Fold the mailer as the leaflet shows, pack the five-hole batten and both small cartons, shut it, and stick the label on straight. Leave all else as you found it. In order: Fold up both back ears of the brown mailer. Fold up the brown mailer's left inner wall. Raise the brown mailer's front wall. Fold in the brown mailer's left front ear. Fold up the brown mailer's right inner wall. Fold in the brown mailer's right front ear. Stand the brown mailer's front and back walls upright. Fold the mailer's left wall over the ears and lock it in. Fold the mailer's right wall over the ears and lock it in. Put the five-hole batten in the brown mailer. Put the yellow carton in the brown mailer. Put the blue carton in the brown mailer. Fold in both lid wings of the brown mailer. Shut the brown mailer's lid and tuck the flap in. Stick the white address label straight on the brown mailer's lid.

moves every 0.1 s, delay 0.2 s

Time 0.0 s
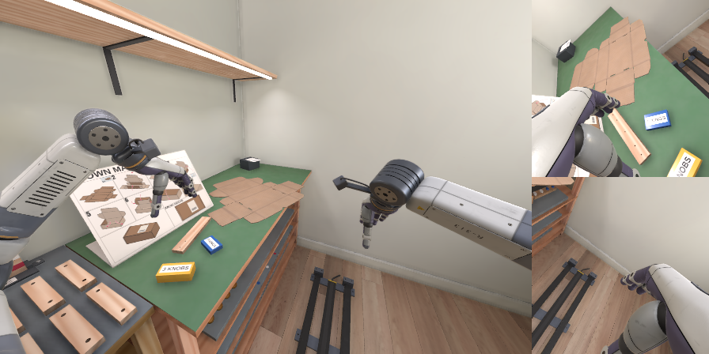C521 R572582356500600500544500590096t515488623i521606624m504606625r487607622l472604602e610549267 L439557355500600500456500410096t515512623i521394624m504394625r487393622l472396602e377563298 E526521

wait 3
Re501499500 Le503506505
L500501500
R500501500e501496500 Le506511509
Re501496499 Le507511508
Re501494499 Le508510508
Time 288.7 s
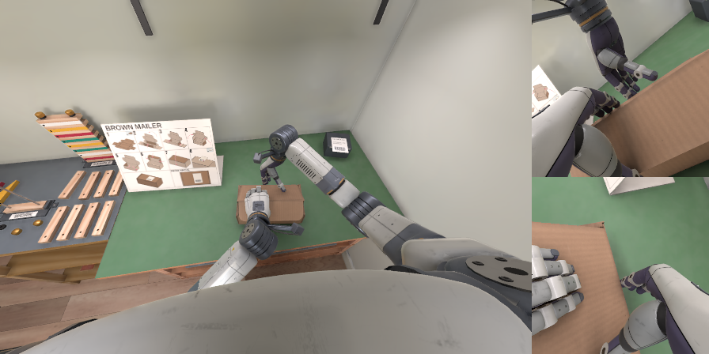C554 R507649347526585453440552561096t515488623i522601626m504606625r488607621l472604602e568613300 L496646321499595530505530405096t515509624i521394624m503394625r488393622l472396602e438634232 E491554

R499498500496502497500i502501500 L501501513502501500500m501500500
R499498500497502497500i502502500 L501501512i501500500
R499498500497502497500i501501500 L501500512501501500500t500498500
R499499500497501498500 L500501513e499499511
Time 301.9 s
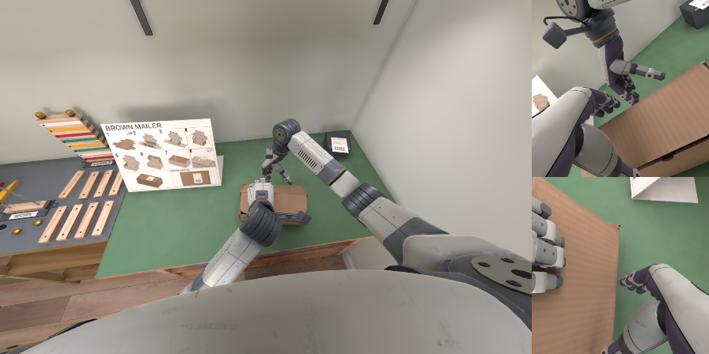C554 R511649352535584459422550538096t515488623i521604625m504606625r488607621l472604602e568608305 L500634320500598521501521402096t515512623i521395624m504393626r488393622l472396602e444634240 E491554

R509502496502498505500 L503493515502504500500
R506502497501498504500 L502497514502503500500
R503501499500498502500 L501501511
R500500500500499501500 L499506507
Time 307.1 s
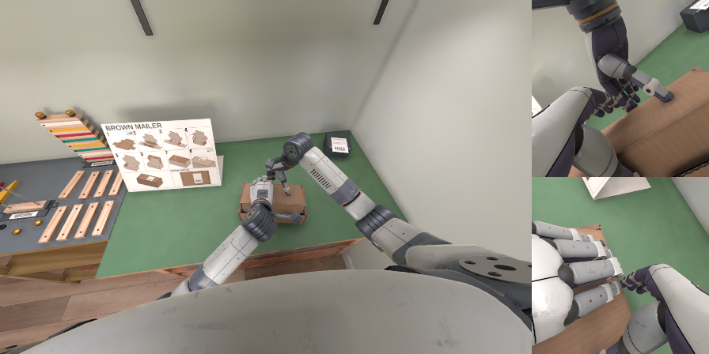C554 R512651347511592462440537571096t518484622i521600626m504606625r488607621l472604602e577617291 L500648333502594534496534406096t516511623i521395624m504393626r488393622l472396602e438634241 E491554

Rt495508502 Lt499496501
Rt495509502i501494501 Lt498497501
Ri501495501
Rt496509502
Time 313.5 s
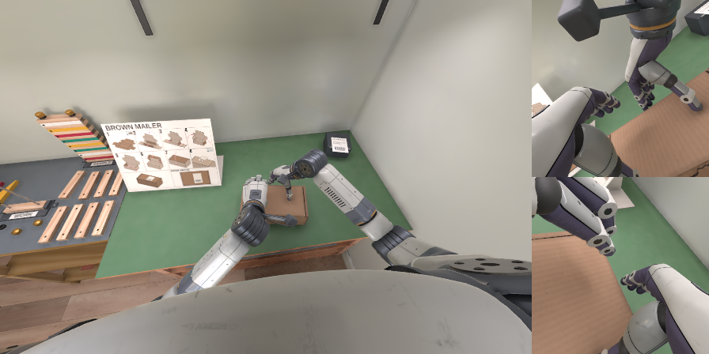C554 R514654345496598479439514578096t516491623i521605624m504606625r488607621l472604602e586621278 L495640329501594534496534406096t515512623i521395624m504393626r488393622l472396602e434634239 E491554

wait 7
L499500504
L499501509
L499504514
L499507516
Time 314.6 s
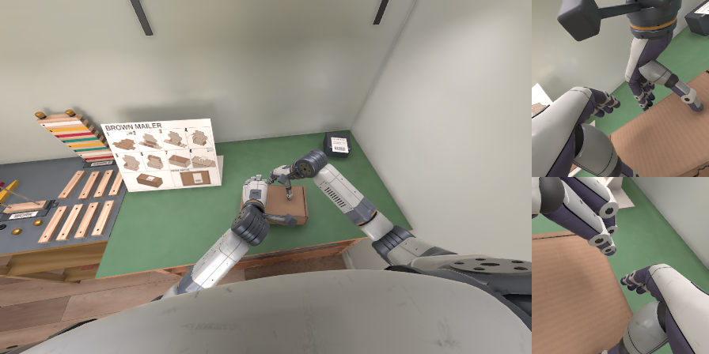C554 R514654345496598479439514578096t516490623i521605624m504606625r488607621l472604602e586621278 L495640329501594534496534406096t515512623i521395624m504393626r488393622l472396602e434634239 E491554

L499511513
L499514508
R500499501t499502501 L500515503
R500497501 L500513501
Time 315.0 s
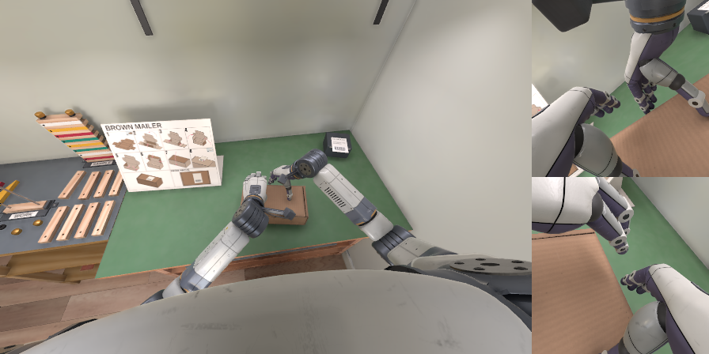C554 R514654345496598479439514578096t516490623i521605624m504606625r488607621l472604602e586621278 L495643335501594534496534406096t515512623i521395624m504393626r488393622l472396602e434633242 E491554

R500496502 L500511500
R500495501t500499500 L500510500
R500495501t500497500 L500510500
R500496501t500496500 L500509500
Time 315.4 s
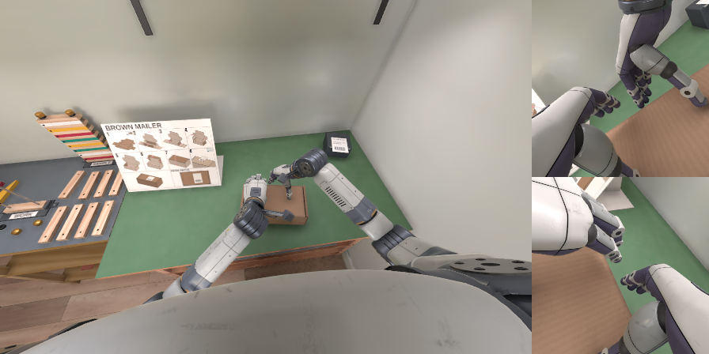C554 R514653345496598479439514578096t515492624i521605624m504606625r488607621l472604602e586621279 L495648335501594534496534406096t515512623i521395624m504393626r488393622l472396602e434633241 E491554

R500497502 L500511500
hold
L499511500
hold
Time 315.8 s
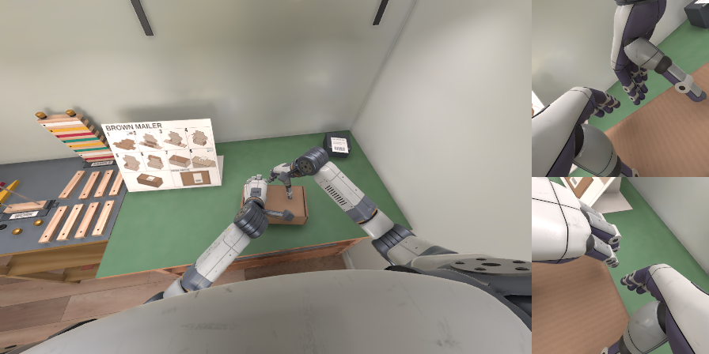C554 R514651346496598480439514578096t515488623i521605624m504606625r488607621l472604602e586620280 L495648336502594533496533406096t514512623i521395624m504393626r488393622l472396602e434633242 E491554

L498511500502499500500t503500500
R500500501 Lt503501500
hold
Lt504501500
hold
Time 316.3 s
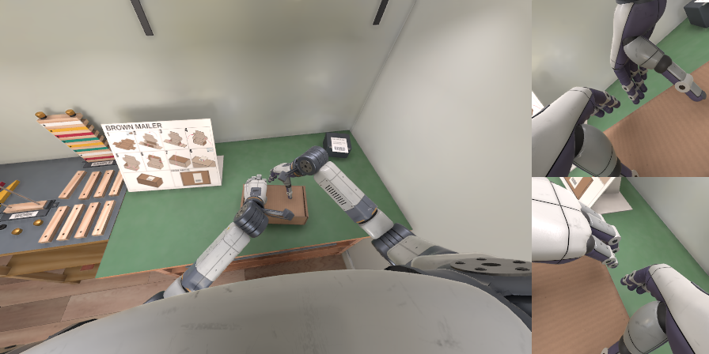C554 R514651346496598480439514578096t515488623i521605624m504606625r488607621l472604602e586620280 L495649336502595532496532405096t514512623i521395624m504393626r488393622l472396602e434633242 E491554

hold
hold
Lt504501500
R501501502
Lt505501500
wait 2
Lt505501500
hold
Lt505501500
hold
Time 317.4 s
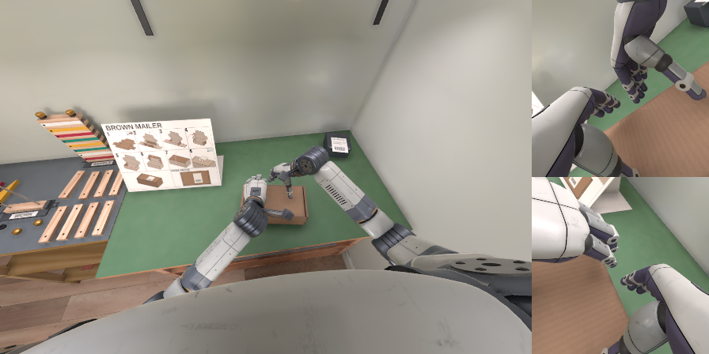C554 R514651346496598480439514578096t515488623i521605624m504606625r488607621l472604602e586620280 L495649336502595532496532405096t515512623i521395624m504393626r488393622l472396602e434633242 E491554

hold
Lt506501500
hold
L500510499
L500506499
L500500499
L500490500e498499501
L500479501
L500476501t498500500
L500482499t496500500
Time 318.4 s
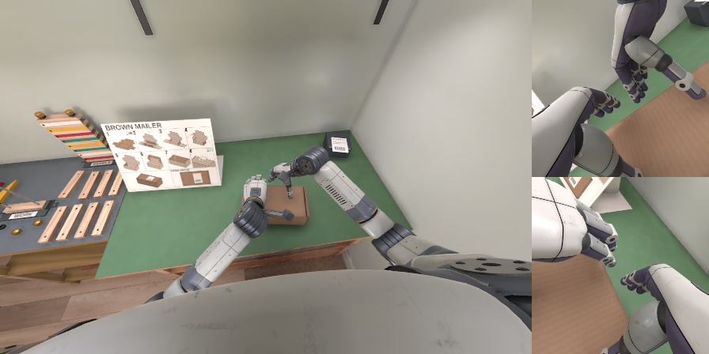C554 R514651346496598479439514578096t515488623i521605624m504606625r488607621l472604602e586620279 L495647335502595532496532405096t520513623i521395624m504393626r488393622l472396602e434633241 E491554

L500490500t496499500
hold
Lt498500500
hold
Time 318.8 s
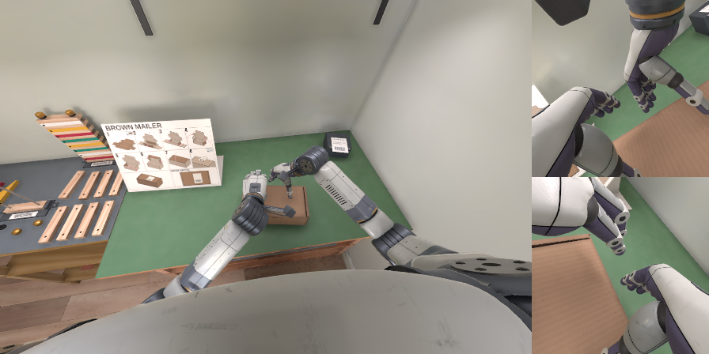C554 R514651346496598479439514578096t515488623i521605624m504606625r488607621l472604602e586620280 L495640335502594534496534406096t517512623i521395624m504393626r488393622l472396602e435633243 E491554

hold
hold
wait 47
R502495500t500508501i500496501m500495500r500495500l500497502 Lt500495501i500506501m500505499r500505500l500503502
R505489501t500517501i500488501m500488500r500488500l500491505 Lt500488501i500517501m500512499r500512500l501509505
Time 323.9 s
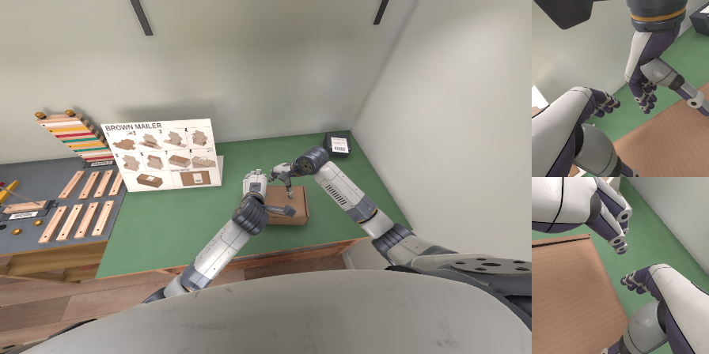C554 R514651346496598479439514578096t515488623i521605624m504606625r488607621l472604602e586620279 L495640335502594534496534406096t515512623i521395624m504393626r488393622l472396602e435633243 E491554

R511482504502501500500i500486501m500488500r500488500 L499500500500502500500t500487501m500511500r500512500
R517479506504502500500t500513500i500489500m500488500r500488500l500491504 L498500500499504501500t500487500i500513500m500513500r500512500l500509504
R525482510508506500500t500513500i500490500m500488500r500488500l500491503 L495501500498508502500t500488500i500513500m500513500r500512500l500509503
R532489513513510501500t500514500i500489500m500488500r500488500l500491502 L493501499497512503500t500487500i500513500m500512500r500512500l500509502
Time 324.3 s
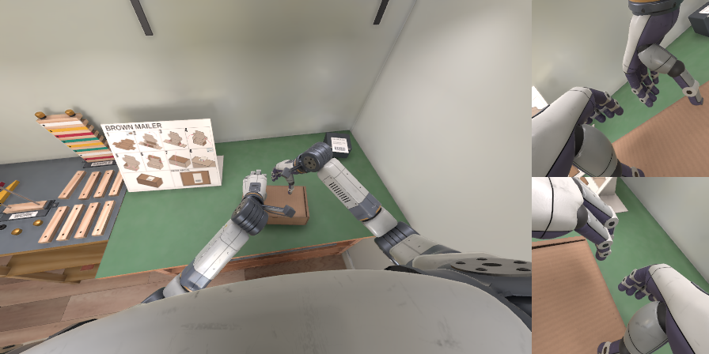C554 R517647347496598481439512579074t515504624i521592626m504594625r488595622l472596607e588619280 L495640335502594534495534406077t515500624i521411625m504405625r488406622l473404607e435633243 E491554

R538496516517513501500t500514500i500489500m500488500r500488500l500486501 L491502499495516503500t500487500i500512500m500512500r500512500l500515501
R541499516519514501500t500510500i500489500m500488500r500488500l500488500 L490502499495518503500t500489500i500505500m500512500r500512500l500512500
R542501518520515501500t500508500i500488500m500488500r500488500l500489500 L490502500494519503500t500501500i499500500m499500500r500507500l500508500
R541501518520514501500t500499500i500498500m500499500r500493500 L490502499495519503500t501491498i499507499m500502499r500505500l500504500
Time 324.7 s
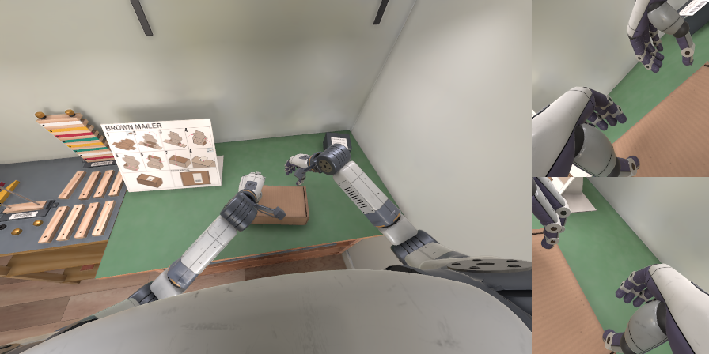C554 R529643353493600500451497587043t515520624i521579626m504578625r488579622l472581610e596618274 L492641335504596529478529407046t515484624i521426625m504421625r488421622l472420609e427631246 E491554

R541501518521514501500t501507498i500495499m500498499r500494500l500494500 L490501500494519503500t500497500i500502500m500504500l500502500
R541501518521515500500t501500500m500499500 L490502499494519503500m500504500
R541502518521515500500t501508499i500492499m500495500 L490502500494519504500t500499500i500500501m500500501
R541502518520515501500t501513497i500491498m500494499l500499500 L490502499495519503500t501483496i500509498m500503499
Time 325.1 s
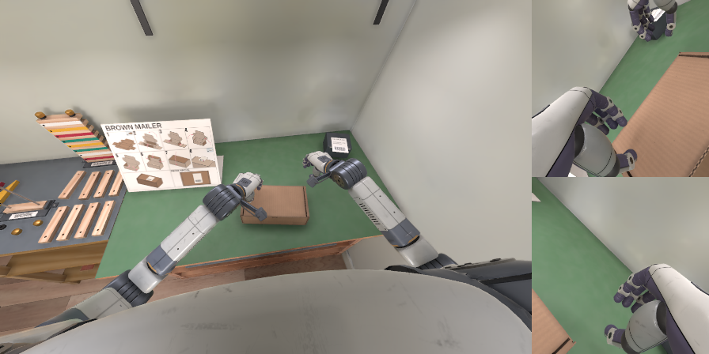C554 R546643361494596528468472590030t515526623i521570625m504572625r488569622l472571609e602618260 L488642334506598520453520414035t515478624i521430625m504426625r488428622l472426609e414626253 E491554

R541502518521515501500t499500500i501500500m500499500 L490502500495519503500t499500500i500500499m500501500
R540502518521515501500t500505499i500498500m500498499 L490502499494518503500t499504501i500496500m500502500
R540503519521515500500t499492502i500504501m500500501 L490502499494518504500
R540503519520515500500i500502501 L490503499494518504500i500498501
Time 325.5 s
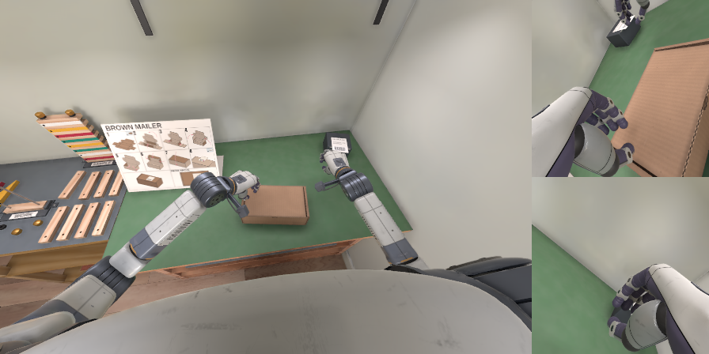C554 R562642369502584554487447584018t516533623i521564624m504568625r488568622l472570609e595624247 L484642334505599512432512428027t515472623i521432624m504428625r488428622l472426609e404619259 E491554

R539503519520515501500 L491503500495519503500
R537503518519514501500 L491502500495518503500
R528503514515511501500 L493501500496514502500
R519502510511508500500 L495500499497509501500
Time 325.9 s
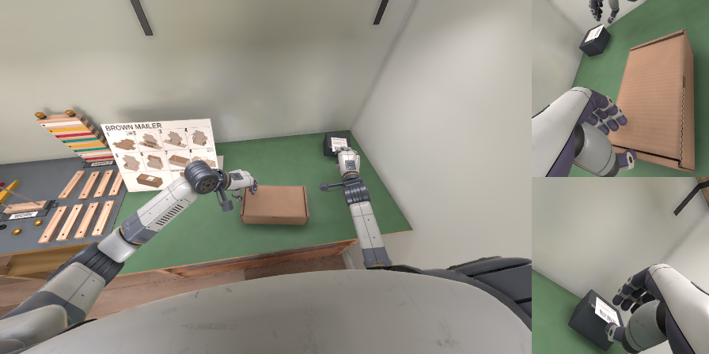C554 R579643377514567573502426567025t515527624i521567625m504567626r488568622l472570609e576632243 L480644333502600504415504447035t514478624i521428625m504428625r488428622l472426609e399612266 E491554

R510500506506505500500 L498501499498505501500
hold
hold
R500500500
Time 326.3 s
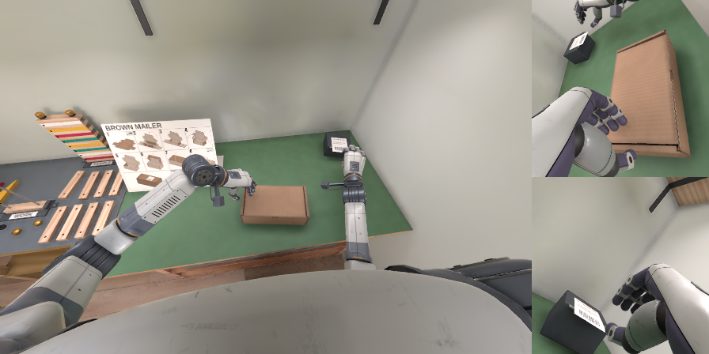C554 R586643381521557579509418557025t515527624i521567625m504567626r488568622l472570609e559634248 L479644333500600500410500457035t514478624i521428625m504429625r488428622l472426609e397609269 E491554

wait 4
R500499499
hold
hold
hold
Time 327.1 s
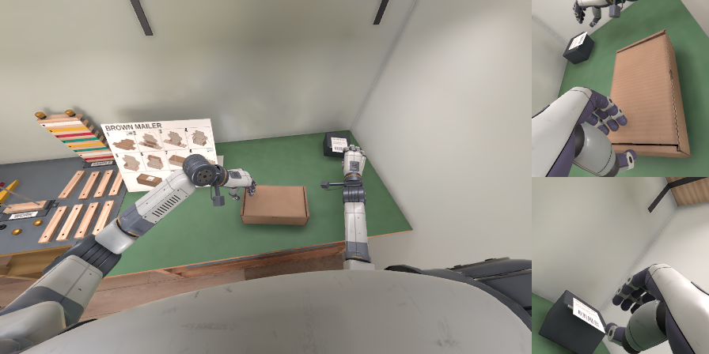C554 R586643381521557579509418557025t515527624i521567625m504567626r488568622l472570609e559634248 L479644333500600500410500457035t514478624i521428625m504429625r488428622l472426609e397609269 E491554

R500505503
R500509506
R501516512
R502520516500501500500
R503523519
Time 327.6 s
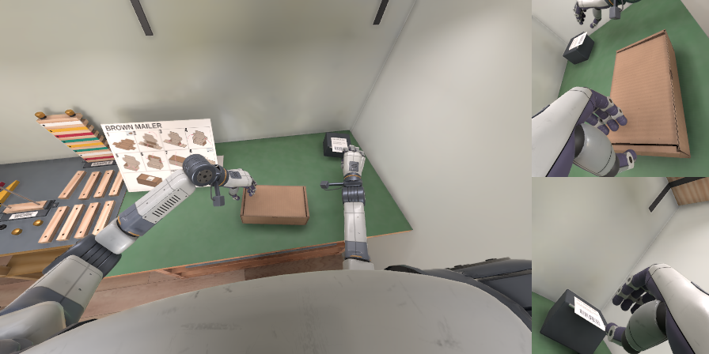C554 R586644382521557579509418557025t515527624i521567625m504567626r488568622l472570609e559634250 L479644333500600500410500457035t514478624i521428625m504429625r488428622l472426609e397609270 E491554

R503521520500501500500
R504516520
R504510520
R505505519
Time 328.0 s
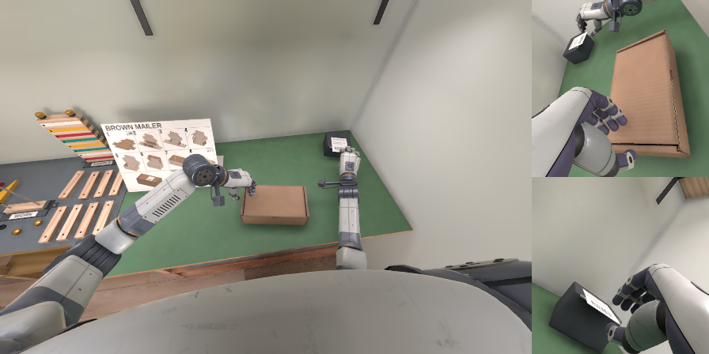C554 R587653388522557579509418556025t515527624i521567625m504567626r488568622l472570609e555634258 L479644333500600500410500457035t514478624i521428625m504429625r488428622l472426609e397609269 E491554

R505502517
R504501514
R503500512
R502499509
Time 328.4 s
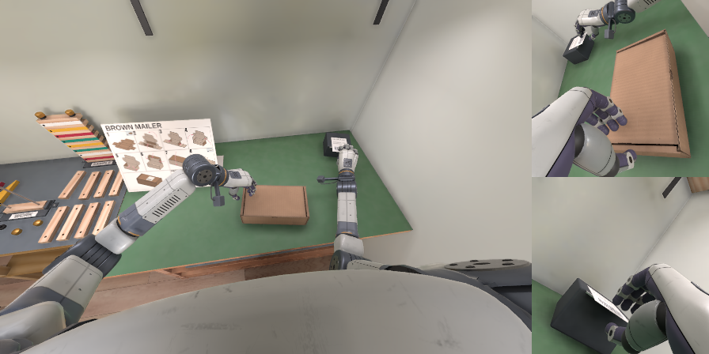C554 R589655396522557579509418556025t515527624i521567625m504567626r488568622l472570609e556632267 L479644333500600500410500457035t514478624i521428625m504429625r488428622l472426609e397609269 E491554

R502500507
hold
hold
hold
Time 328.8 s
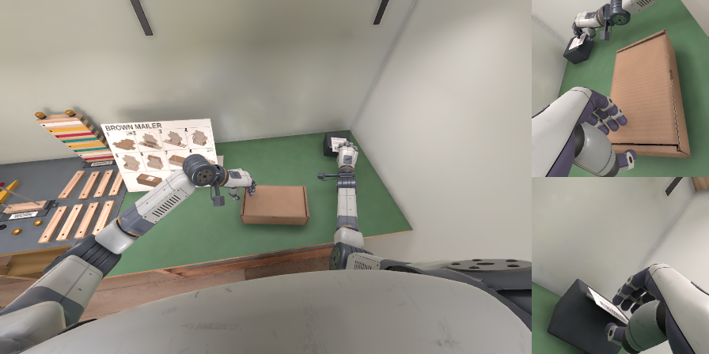C554 R590655400522557579509418556025t515527624i521567625m504567626r488568622l472570609e557630271 L479644333500600500410500457035t514478624i521428625m504429625r488428622l472426609e397609269 E491554

Rt500504500i500495500m500494500r500495500l500495500
hold
Rt500504501i500495500m500494500r500495500l500495500
Rt500503501i500494500m500494500r500495500l500494500
Rt500504500i500495500m499494500r500495500l500494500
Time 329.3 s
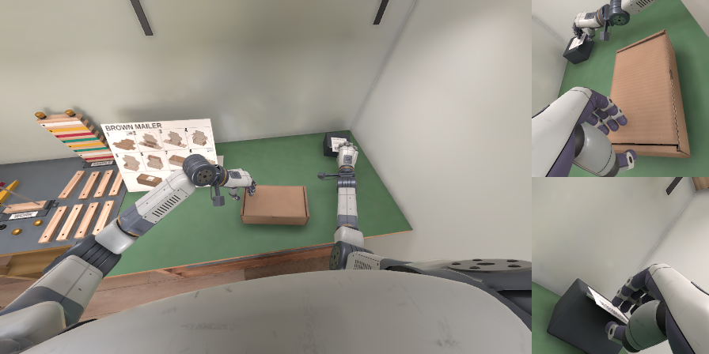C554 R590656400522557579509418556018t515529624i521563626m504563626r488564622l472566609e557630272 L479644333500600500410500457035t514478624i521428625m504429625r488428622l472426609e397609269 E491554

Rt500506500i500494500m499494500r500495500l500494500
Rt500506500i500494500m500494500r500495500l500494500
Rt500506500i500494500m500495500r500495500l500494500
Rt500506499m500498499r500495500
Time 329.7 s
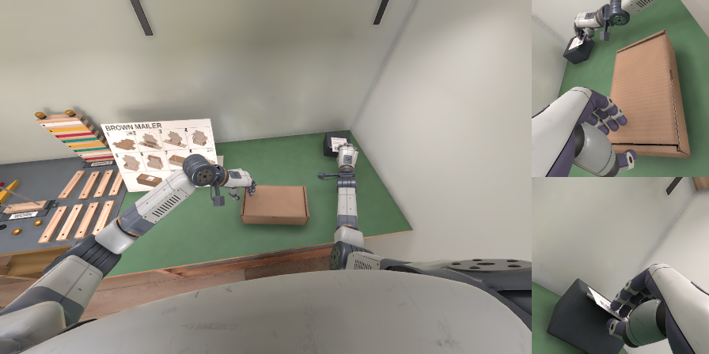C554 R590656400522557579509418556007t515534625i521557626m504556626r488558622l472559609e557630272 L479644333500600500410500457035t514478624i521428625m504429625r488428622l472426609e397609269 E491554

Rt500506498i500496498m500497498r500492500l500494500
Rt501510497i499494498m501496498
hold
Rr500498499
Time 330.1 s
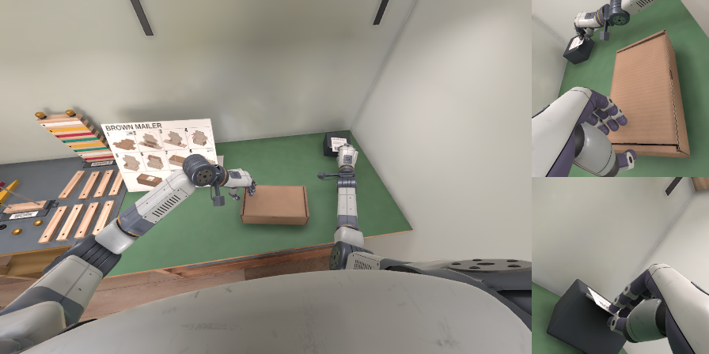C554 R590655400522557579509418556002t515537625i521554626m504554626r488551622l472552610e557630272 L479644333500600500410500457035t514478624i521428625m504429625r488428622l472426609e397609270 E491554

Rt501510497i500494498m500496498r500498499
Rt501511496i500494497m500495498
Rt501512496i500493497
Rt501513496r501497499
